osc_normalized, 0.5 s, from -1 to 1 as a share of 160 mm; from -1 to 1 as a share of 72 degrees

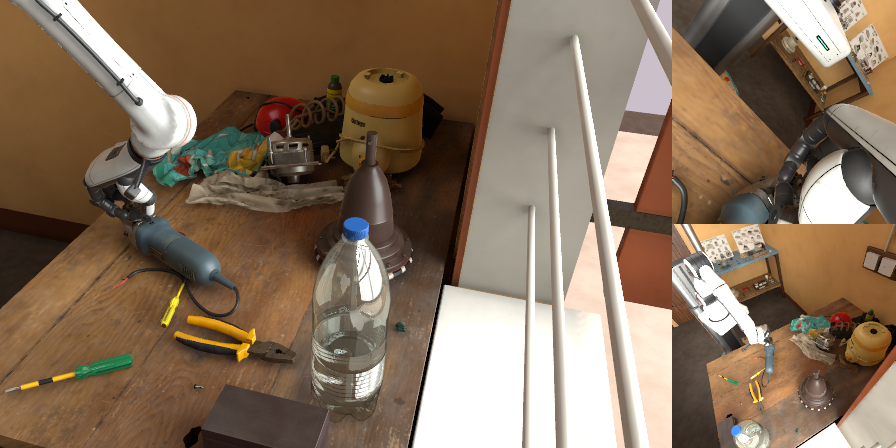R 484 55 823, 11 26 -96, -91 42 1, 0, tips 23 55 155, 27 77 157, 9 62 94, -14 58 84, -30 57 76. Base. Camera 711 -999 1511, 14 81 -56, 99 -15 3

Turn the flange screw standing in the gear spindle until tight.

[-0.002, -0.001, 0.003, -0.001, 0.002, 0.114, 1.00, -0.010, -0.051, 0.022, -0.005, 0.040, 0.018, 0.000, 0.000, 0.014, 0.001, 0.000, 0.016, -0.004, 0.001, 0.006, 0.000, 0.000, 0.000]
